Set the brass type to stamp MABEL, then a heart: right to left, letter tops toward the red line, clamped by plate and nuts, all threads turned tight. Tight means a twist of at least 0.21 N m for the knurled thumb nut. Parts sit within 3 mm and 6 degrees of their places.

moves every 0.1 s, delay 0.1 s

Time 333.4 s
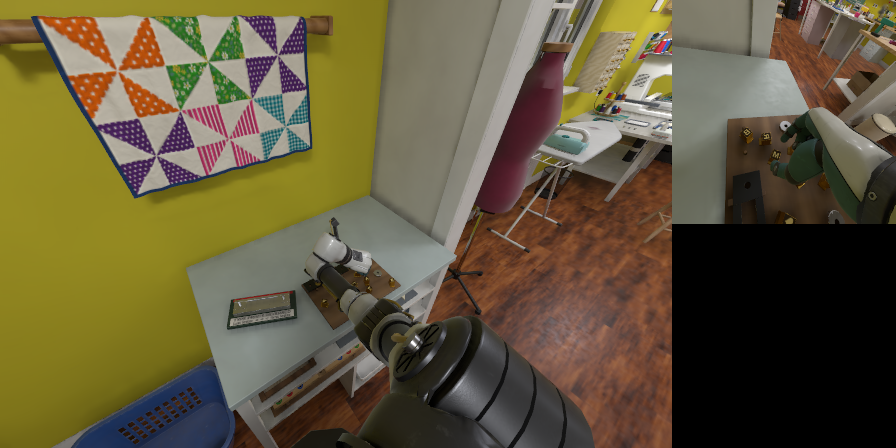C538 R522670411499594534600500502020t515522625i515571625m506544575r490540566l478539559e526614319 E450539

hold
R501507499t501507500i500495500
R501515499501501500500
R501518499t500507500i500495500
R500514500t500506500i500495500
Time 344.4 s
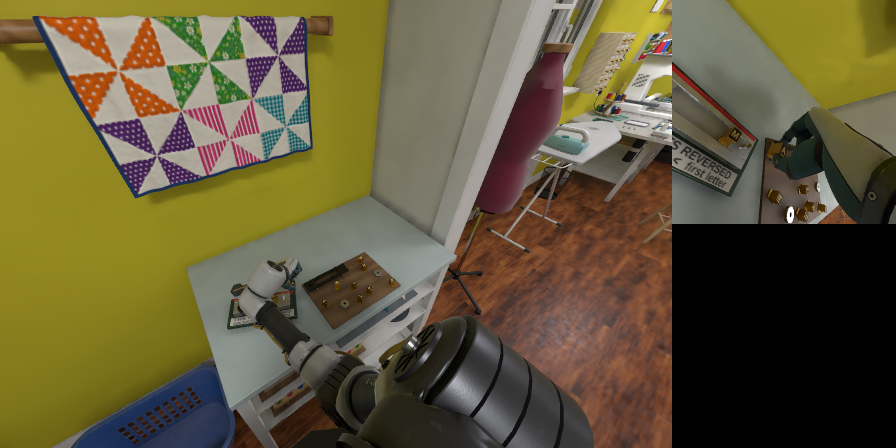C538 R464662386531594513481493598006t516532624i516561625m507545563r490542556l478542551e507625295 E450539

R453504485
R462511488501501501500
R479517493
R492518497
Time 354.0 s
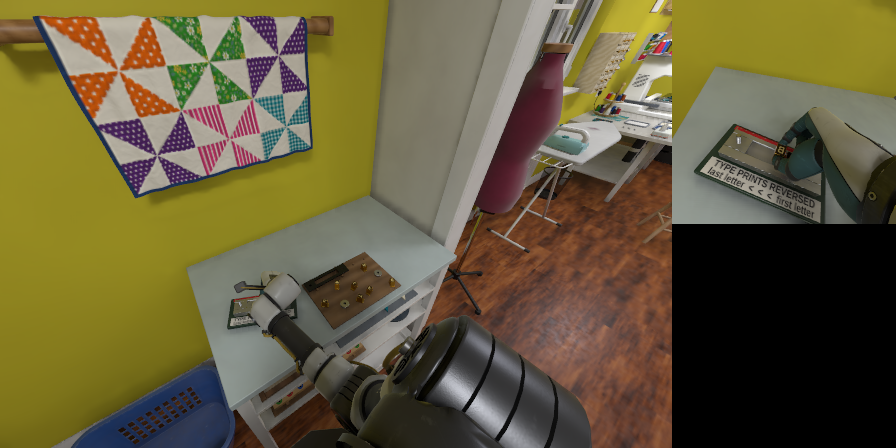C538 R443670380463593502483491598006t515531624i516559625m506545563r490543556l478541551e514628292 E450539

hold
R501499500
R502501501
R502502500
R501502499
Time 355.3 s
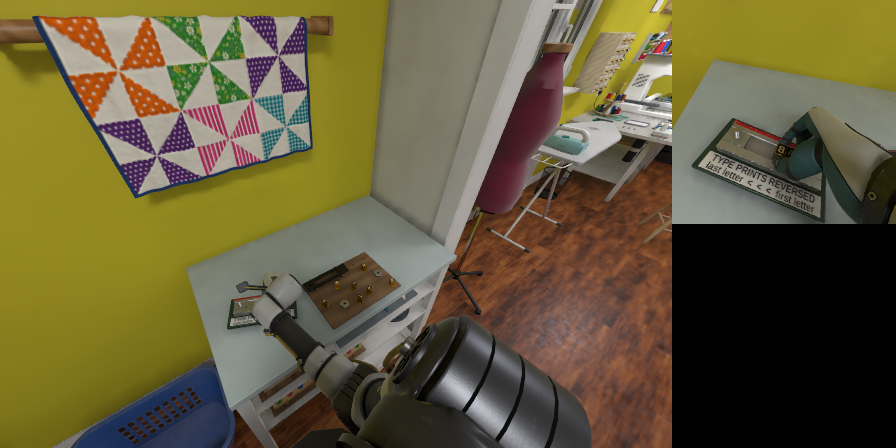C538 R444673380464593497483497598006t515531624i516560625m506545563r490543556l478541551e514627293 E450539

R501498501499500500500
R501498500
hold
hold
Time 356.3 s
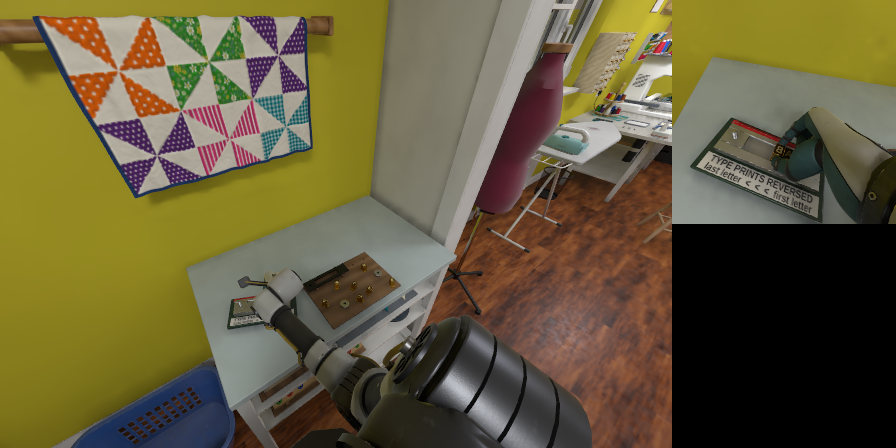C538 R444672381464593494483500598010t516528624i516562626m506545563r490543556l478541551e514627295 E450539

R499475499t500496500m500499507r500498506l500498505
R500473498i500502500m500499504r500499504
R500475498t500501500m500498505r500500503l500500503
R500481498m500499504r500500502l500501503
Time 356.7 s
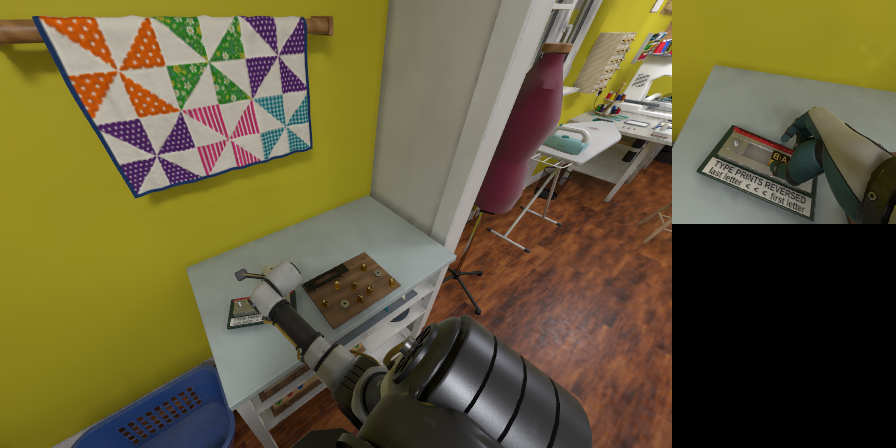C538 R444664381464593494483499599021t515522624i515572626m506544569r490540561l478539555e515626295 E450539

R499489499r500500502
Rm500500502r500500502l501500502
Rm500501502r500500502
Rr500500502
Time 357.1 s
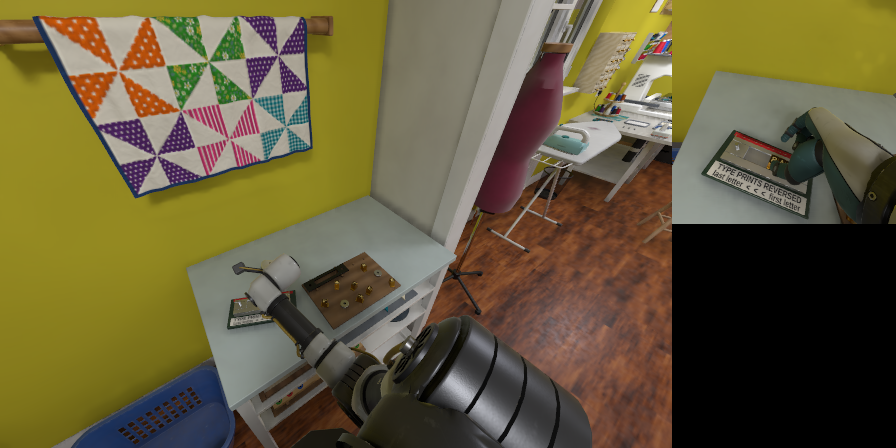C538 R444659381464593494483500599020t515522624i515572626m506543573r490540563l478540558e515626296 E450539

Rr500500502l500500501
B499498503
B497492510
B494484521
B490476531
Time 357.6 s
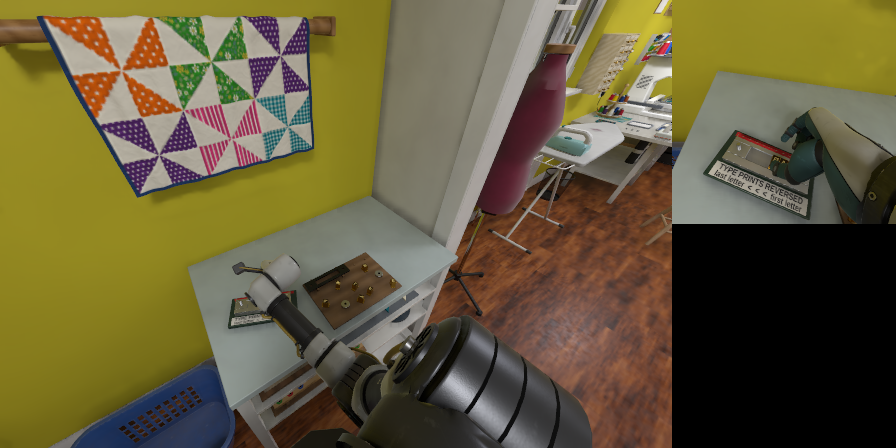C538 R444659381464593494483500598020t515523624i515572626m507544574r490540566l479539559e516626297 E450539

B488470540
B486465547
B485462550
B485461551
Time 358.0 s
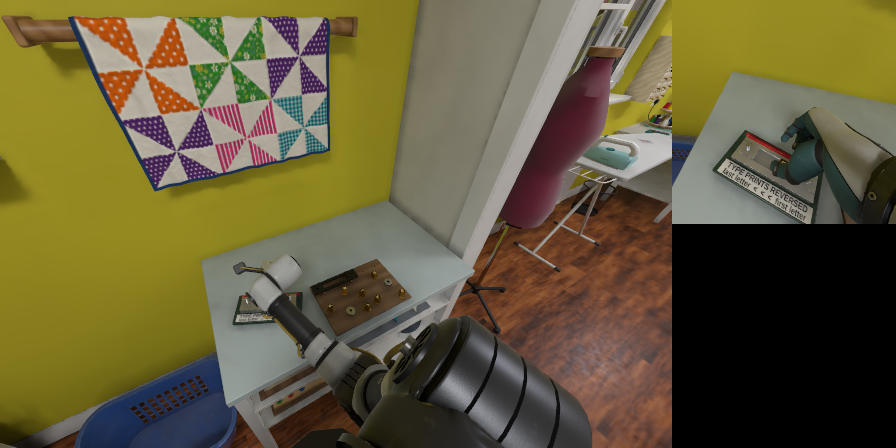C538 R445659381464593494483500599020t515523624i515572626m507544574r490540566l479539560e516626297 E450539

R499498499 B486463549
B488467545
B489472538
B491478530
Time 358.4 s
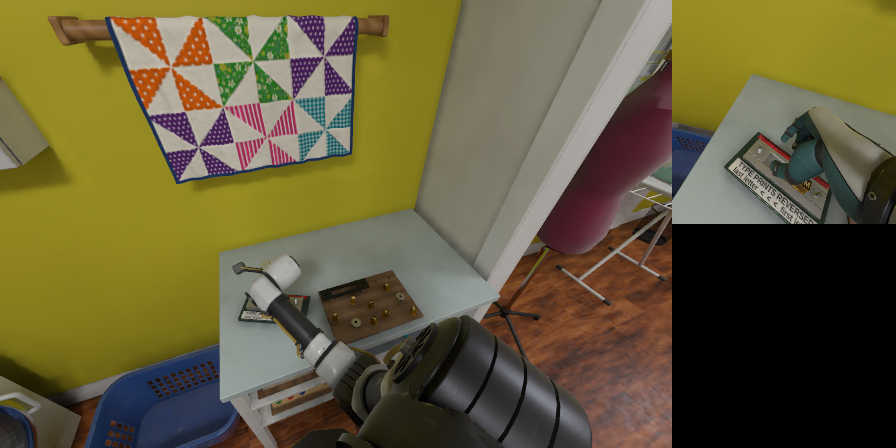C538 R444659381464593494483500599020t515523624i515572626m507544574r490540566l479539560e514626296 E450539

B494485520
hold
hold
hold
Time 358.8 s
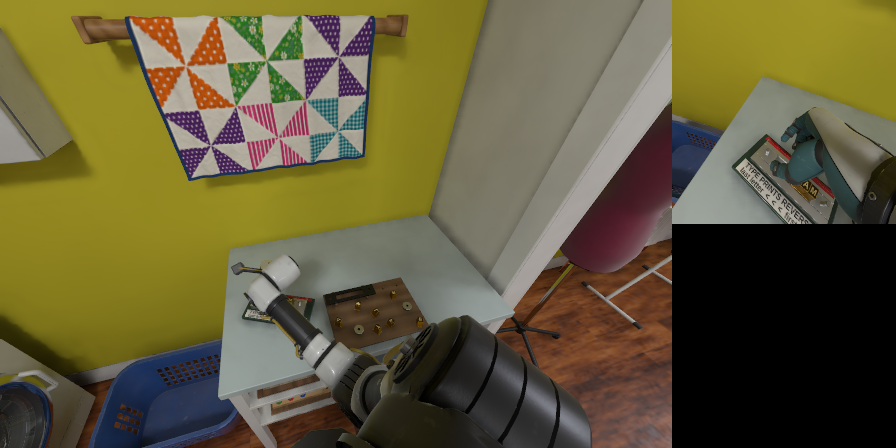C538 R443659380464593494483500598020t515523624i515572626m507544574r490540566l479539560e513626295 E450539

hold
hold
hold
hold
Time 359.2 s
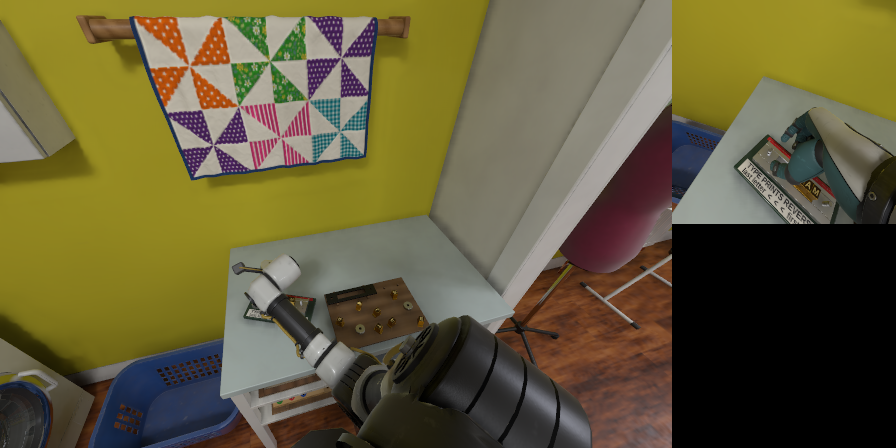C538 R444659381464593494483500598020t515523624i515572626m507544574r490540566l479539560e515626296 E450539

hold
hold
hold
hold
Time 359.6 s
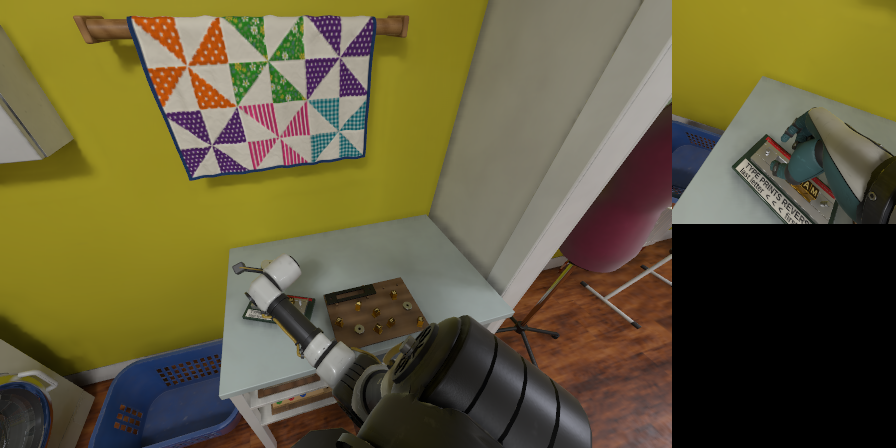C538 R444659381464593494483500598020t515523624i515572626m507544574r490540566l479539560e515626296 E450539

R510499498500494500500
R521500498500487500500
R532500497500481499500
R538499495500476499500
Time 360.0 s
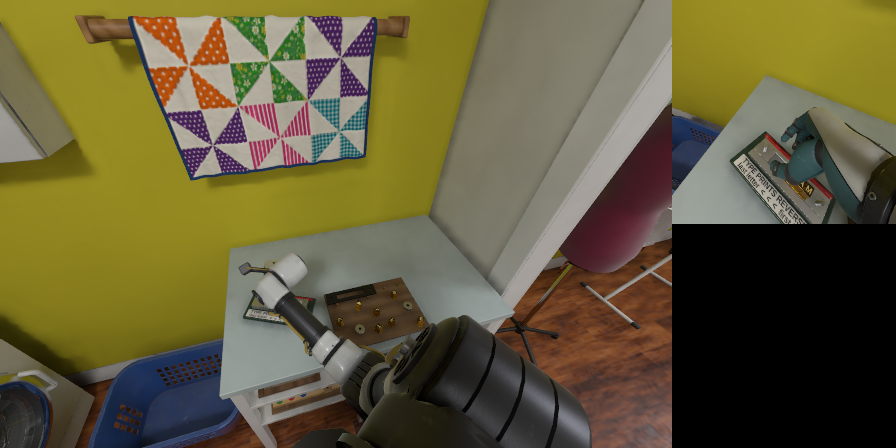C538 R448660380465593491474500597020t515523624i515572626m507544574r490540566l479539560e521626298 E450539

R542500494500473500500
R543500494500471500500
R544500494501471500500
R543499494501471500500
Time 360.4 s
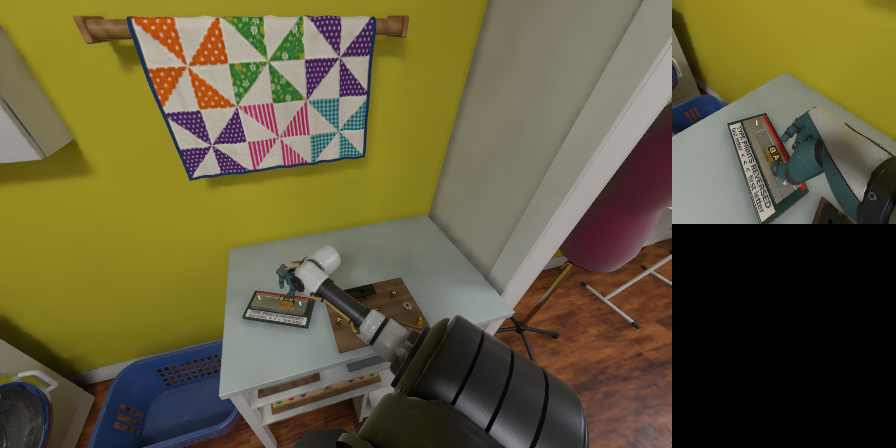C538 R462660378470594481446500584020t515523624i515572626m507544574r490540566l479539560e545620307 E450539

R543500494500471499500
R543500494500472499500
R543500494500472500500
R543500494500472500500
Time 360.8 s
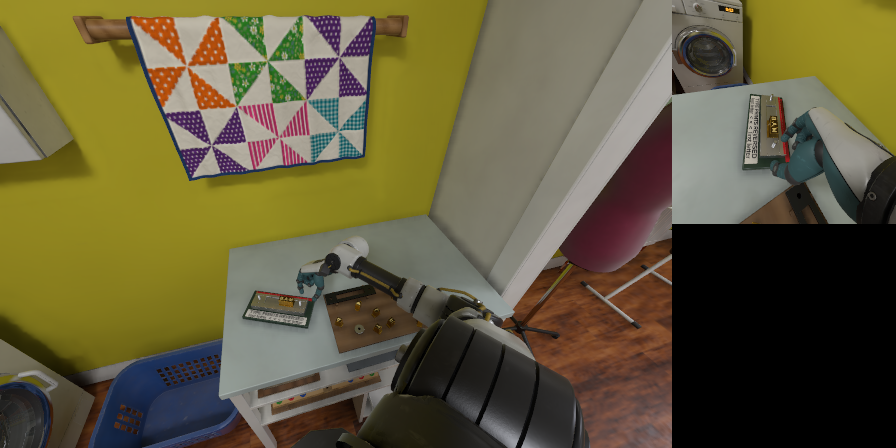C538 R480661375481594472417500555020t515523624i515572626m507544574r490540566l479539560e564604317 E450539

R543500494500471500500
R544500494500471499500
R543500494501471500500
R543500493501471500500
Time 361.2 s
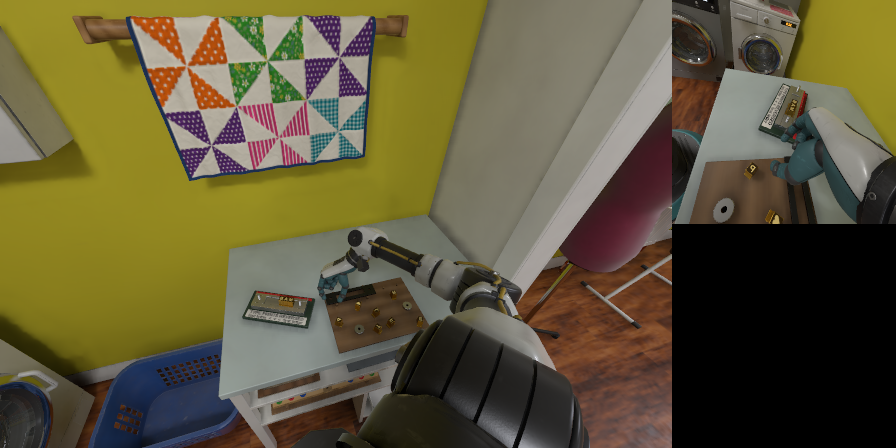C538 R501662372495594467401500513020t515523624i515572626m507544574r490540566l479539560e569593323 E450539

R543500493500472500500
R543500493500472500500
R543501492500471500500
R543500492501471499500
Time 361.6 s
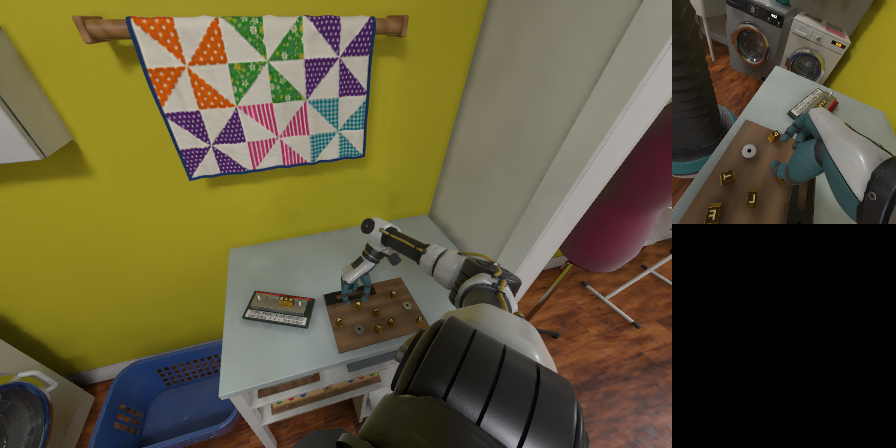C538 R517662370506595469402499478020t515523624i515572626m507544574r490540566l479539560e568591326 E450539

R544501492501471499500
R545501492500471499500
R544501491500471500500
R544500491500471500500
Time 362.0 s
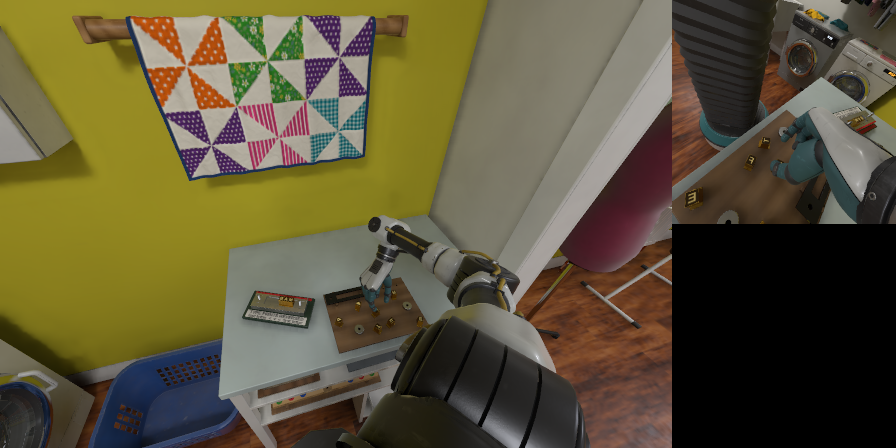C538 R538663368519595476422499437020t515523624i515572626m507544574r490540566l479539560e568590326 E450539

R544500491501471499500
R543500492501472499500
R542502492500473500500
R538505493500476500500
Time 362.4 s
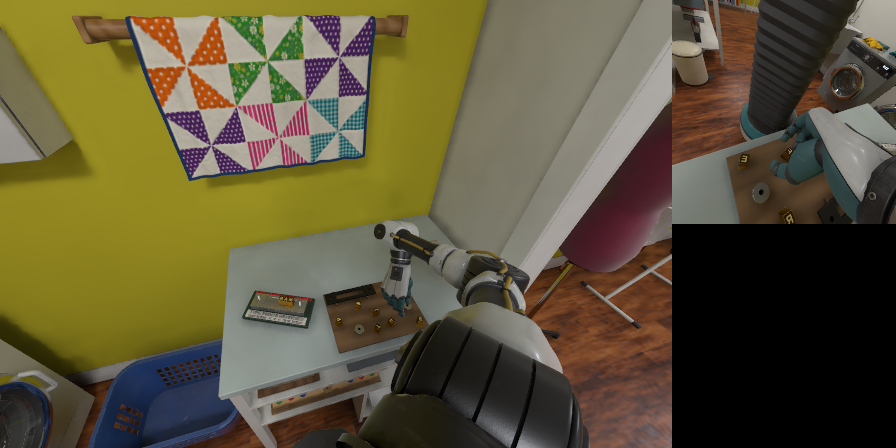C538 R554664365525596485449500414020t515523624i515572626m507544574r490540566l479539560e572588325 E450539

R525511494500484500500
R511515496500492500500
R501511498500497500500
R499504499
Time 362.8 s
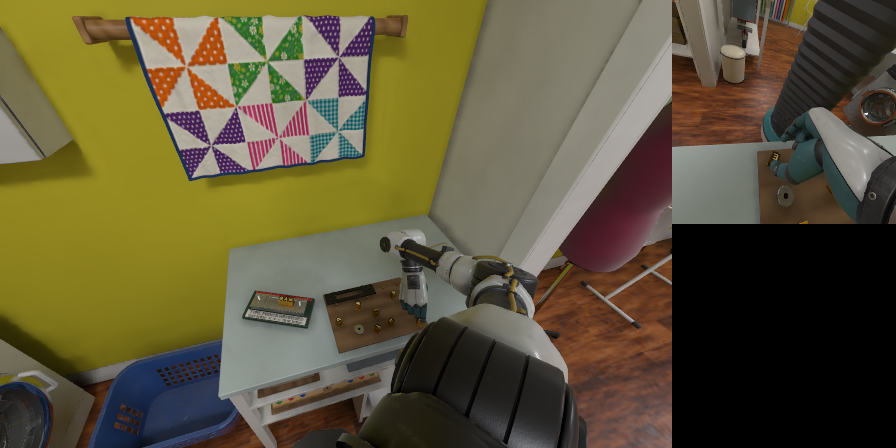C538 R567669363528596493477499403020t515523624i515572626m507544574r490540566l479539560e573590322 E450539

R499499499
hold
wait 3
R498498498
hold
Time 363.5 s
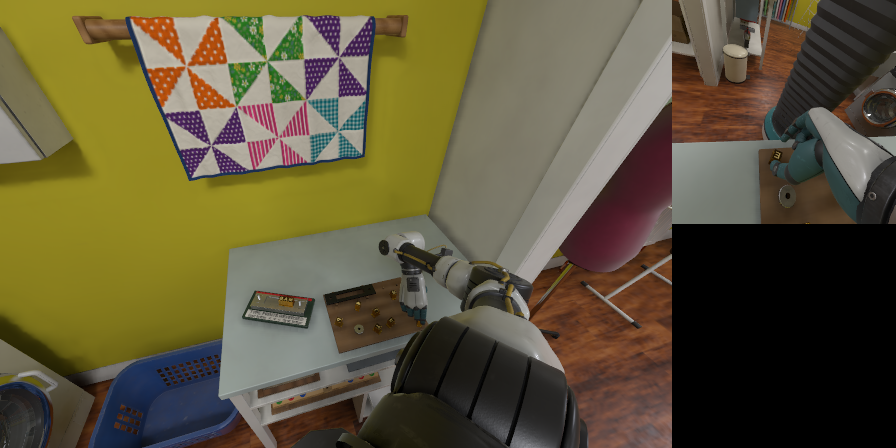C538 R568670363528596493478500403020t515523624i515572626m507544574r490540566l479539560e572592322 E450539

hold
hold
R500505500t500505500i500494500
R500512500501501499500
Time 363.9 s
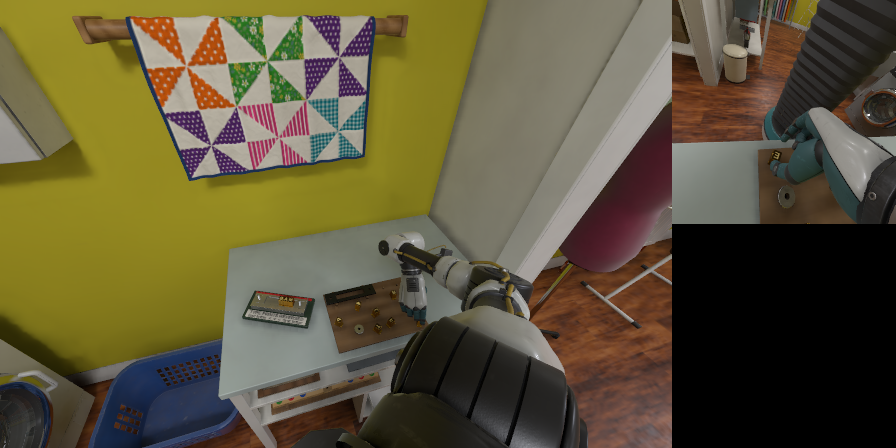C538 R567671363528596493478500403020t515523624i515571626m507544574r490540566l479539560e572592322 E450539

R499515499t500505500i500494500
R499513499t500505500i501493500
R499509499t500504500i501494500
R499504499t500504500i501493500
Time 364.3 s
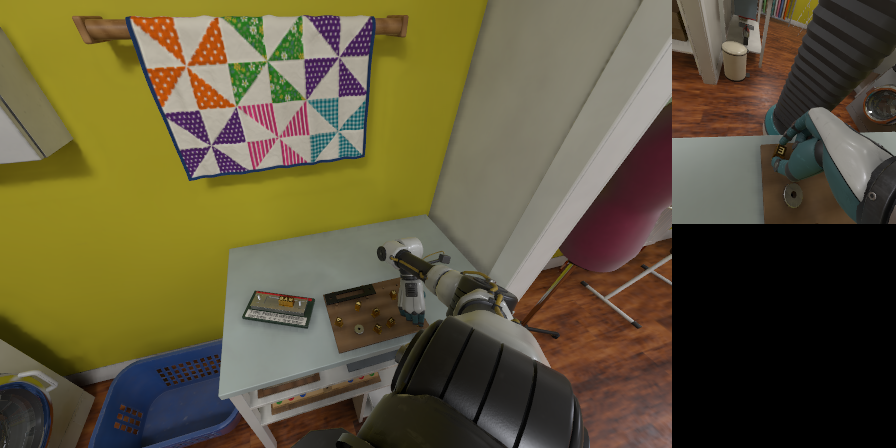C538 R568677363529596493476500403010t515529624i515563626m507544574r490540566l479539560e567598321 E450539

Rt500504500i500498500
R499499499t500502499i500496499
Rt500506498i501492497m500500498r500500499l500500499
Rt501510497i502488496m500500497r500500497l501500497
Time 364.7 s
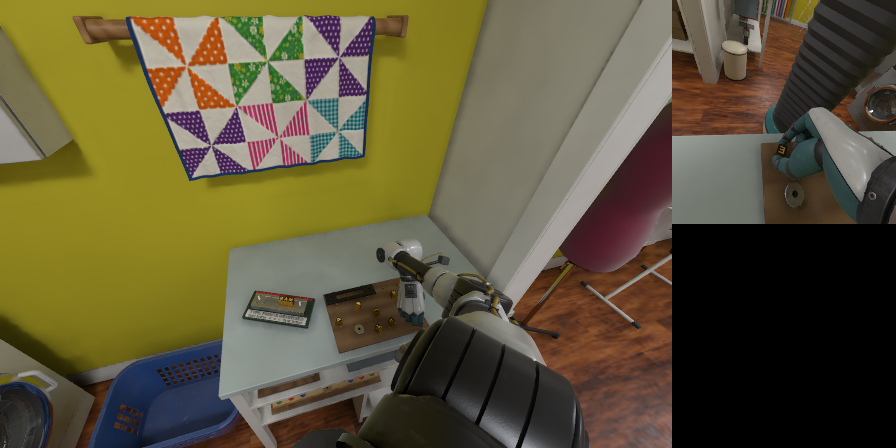C538 R568678364529596493477500403007t515531625i516561626m507544574r490540566l479539560e566599321 E450539

Rt501512497i502488496
R499496499m500500497r500500497
R499486499m500500497r500500497l500500498
R498474499500502500500m500500497l500500498
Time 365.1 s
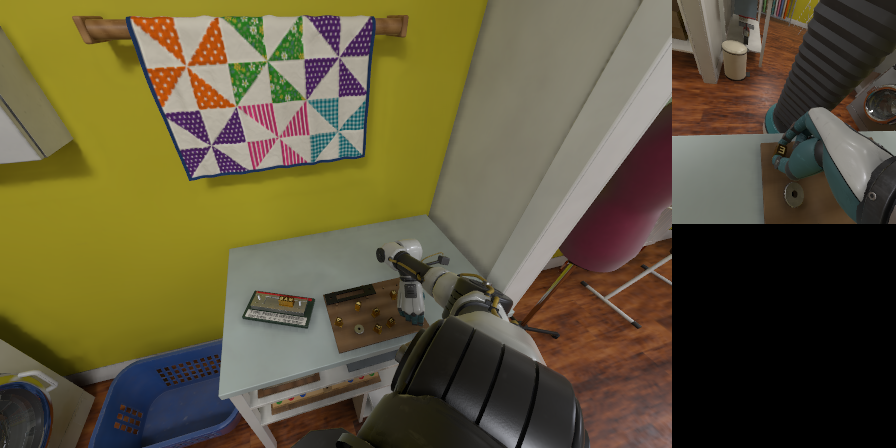C538 R567678363529596494477500403006t515531624i516560626m507544571r490540562l479539557e566599321 E450539

R487468501500510500500m500500497r500500497l500500498
R475469502499519500500m500500497r500500497l501501498
R466478504499525501500
R463488506499528501500m500500497r499501498l500501498
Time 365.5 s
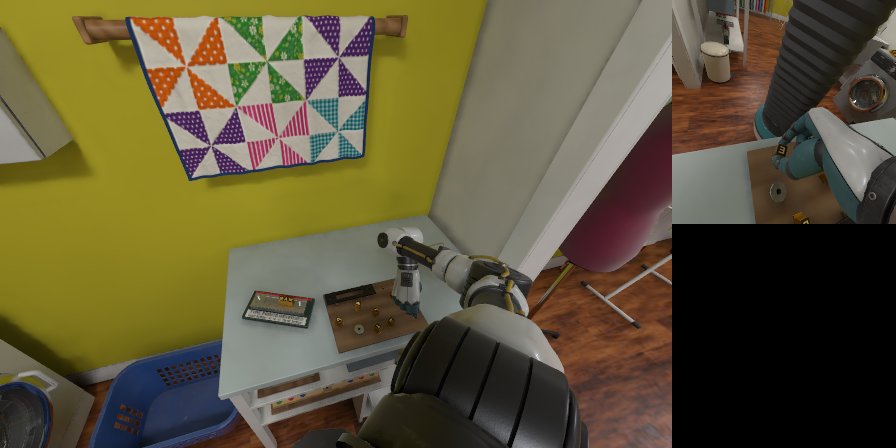C538 R561666364527595488460500408006t515531624i516560626m507544567r491540559l479540554e572590324 E450539

R461495506499530501500
R462497506499530501500
R462497505499530501500m500501498r500501498l500501498
R462496505500529501500
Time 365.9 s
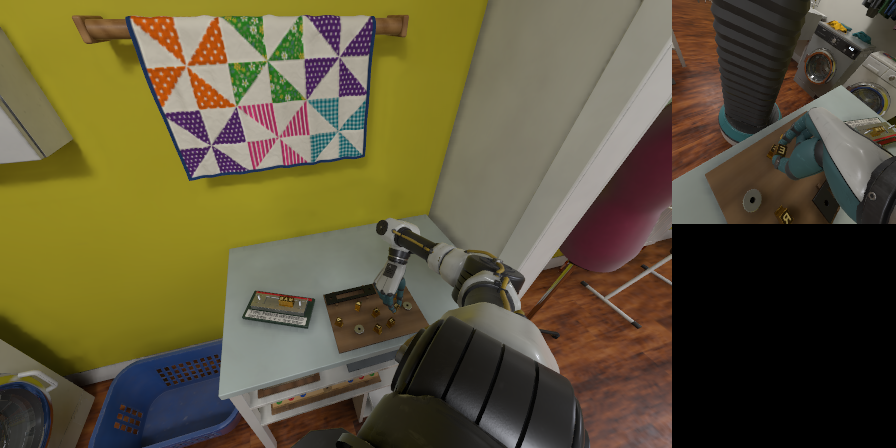C538 R545665367519595477426498433006t515531624i516560626m507544565r490541558l479541552e570589326 E450539

R463496504500529501500
R463497504500530501500m500500499r500502499
R463497505500530501500
R463497505501529501500
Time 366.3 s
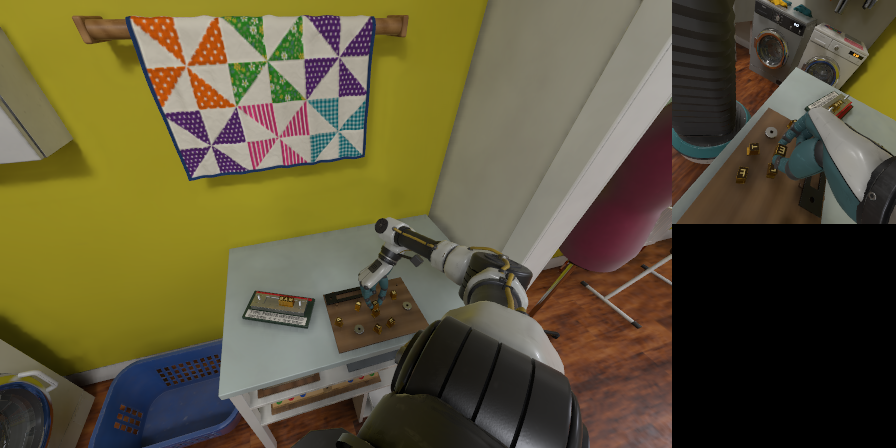C538 R529664369507595471405497469006t515531624i516560626m507545563r490542556l478542551e572587326 E450539

R463496505501529501500
R463497504501530501500
R463497504500530501500
R463498504501529500500
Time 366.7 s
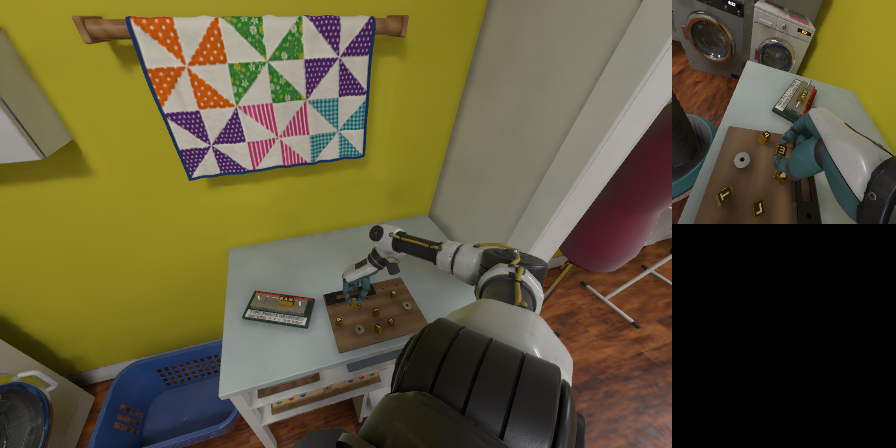C538 R514663371493595471401496511006t515531624i516560626m507545563r490543555l478542551e576583325 E450539

R465498503501528500500
R466498502501527501500
R467497502501525501500
R467497502502524501500
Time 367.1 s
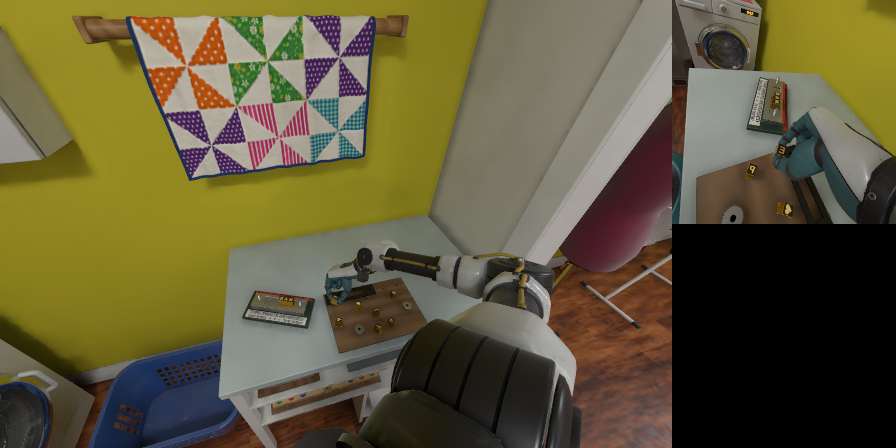C538 R501663373484595474410496544006t515531624i516560626m507545563r490543555l478542551e579585321 E450539

R468497503502524501500
R467497503502525501500
R466497503501526500500
R463497503501527500500
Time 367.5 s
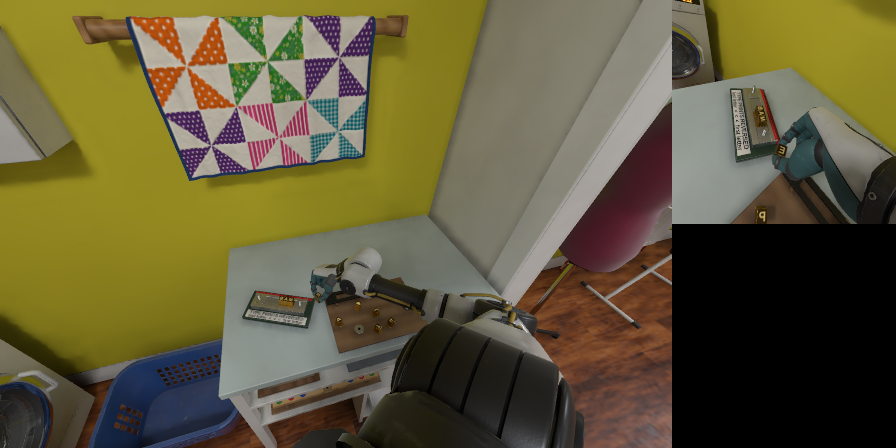C538 R486662376474595484434494575006t515531624i516560626m507545563r490543555l478542551e573602311 E450539

R462498503502528500500
R461498503502530500500
R461498503501530499500
R460497503501530499500
